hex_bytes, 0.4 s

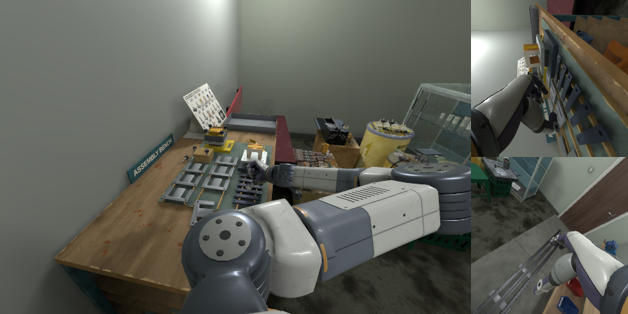R 570 281 -19, 0 100 0, 99 0 12, 96, tips 15 -12 123, 21 106 124, 4 106 125, -13 107 122, -28 104 102. L 46 490 618, -76 62 18, -18 6 -98, 28, tips 16 -17 109, 16 -77 111, 6 -43 74, -10 -40 66, -22 -39 59. Base. Head 83 31. Camera 557, 0 52 85, 100 0 0

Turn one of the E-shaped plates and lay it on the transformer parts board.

8008008008008008000008008008008008008008008008008008008008008008005EAB92AE782CD00719BF58138027E88138307D08007F380D801803801800800813800800800800800
